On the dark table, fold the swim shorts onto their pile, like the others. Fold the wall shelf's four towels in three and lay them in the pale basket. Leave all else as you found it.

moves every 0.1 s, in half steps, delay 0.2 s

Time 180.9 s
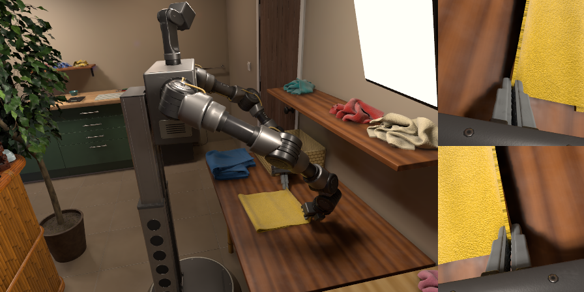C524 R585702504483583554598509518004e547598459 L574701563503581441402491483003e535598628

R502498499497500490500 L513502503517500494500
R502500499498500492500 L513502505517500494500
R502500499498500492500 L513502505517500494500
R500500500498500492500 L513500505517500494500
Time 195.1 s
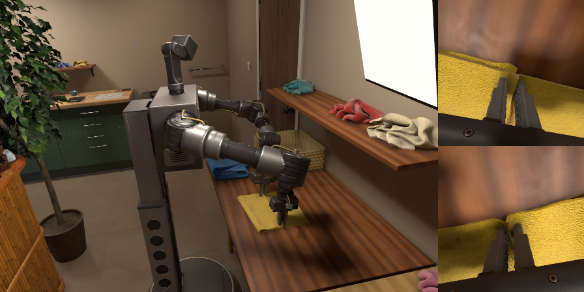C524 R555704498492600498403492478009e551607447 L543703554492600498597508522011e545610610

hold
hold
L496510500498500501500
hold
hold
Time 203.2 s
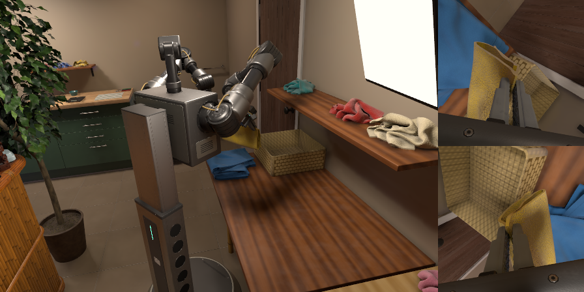C524 R539635617541582540441557443007e550536573 L498635658541582540559443557006e443543671

B500500558
B500500551
B500500544
L504498498 B500500537
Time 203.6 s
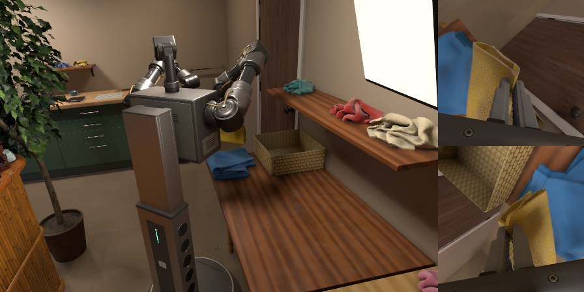C524 R521635635532582547454557432007e541536594 L473635667532582548546443567006e416543668

R502500499 B500500528
B500500519
R504500498 L502500499 B500500510
L504500498 B505500503
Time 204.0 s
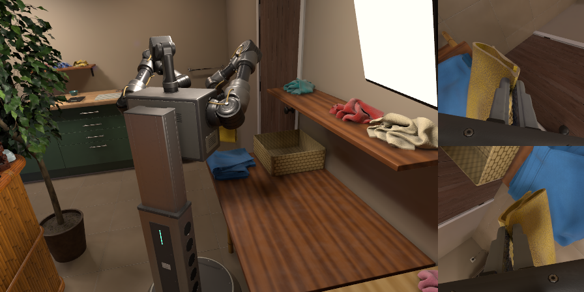C524 R509635643526582551462557427007e534536605 L458635670527582551538443572006e402543665

R503500496 B517500500
B531500499
B540500499
B541500499
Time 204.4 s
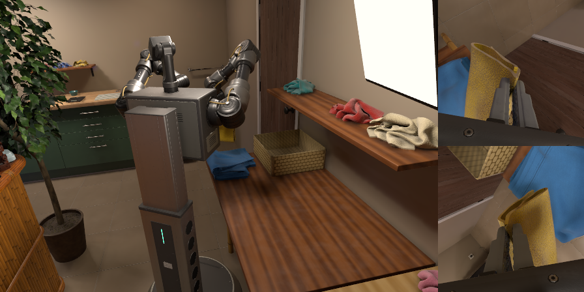C524 R509634646526582552463558427007e534536610 L457634672526581552537442573006e401543667

B530500499
B514500499
R494490483 B502500494
R490488476504500498500 B499500483
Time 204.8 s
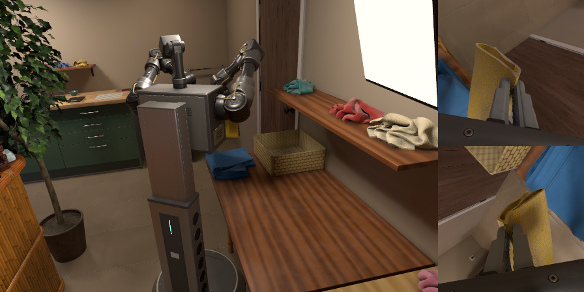C524 R516636663525583550463556426007e540536624 L465636690525582551537443573006e407543681

B499500470
R504500494 L504498496 B499500459
B500500449
B501500440
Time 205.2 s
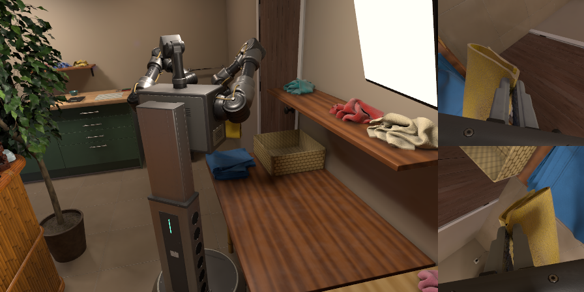C524 R519634657529581550460558429007e543535620 L469634685529581551540442571006e414542683

R504502504 L504504504 B501500433
L497494490 B500500427
R496492487502502499500 L496490487502502499500 B499500424
B499500423
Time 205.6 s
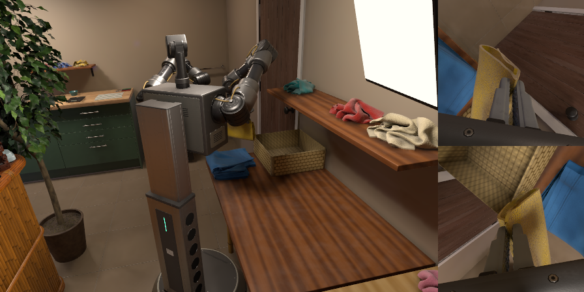C524 R538636646536582544447557437007e554536603 L494636683536582544552443563006e437543688

L501502502 B500500424
B501500427
B501500431
B500500438
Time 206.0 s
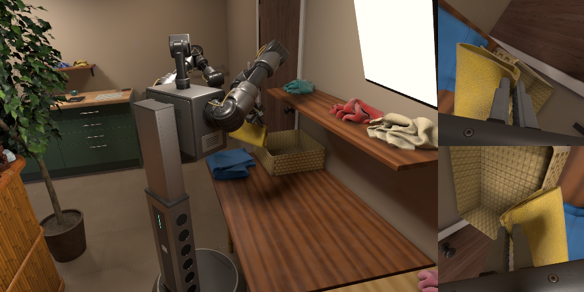C524 R555635620546582534434558452007e561536577 L521635667546582535566442549006e467543687

B499500447
B500500456
R496498504 L497500504 B500500466
L499502507 B500500479
